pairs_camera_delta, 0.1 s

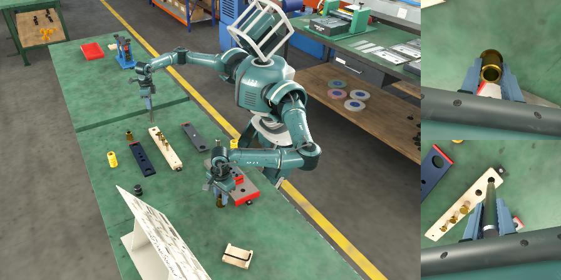R -317 -180 1725, 4 79 61, 5 -61 79, 20. L 41 225 1265, 4 79 61, -67 -43 61, 29. Base. Camera 1067, -4 -79 -61

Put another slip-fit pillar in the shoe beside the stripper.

R: position x=+0 y=-1 z=-1 grip=-20 | L: position x=+0 y=+0 z=+0 grip=-28 | base forward=-1 left=-1 turn_left=+1.1
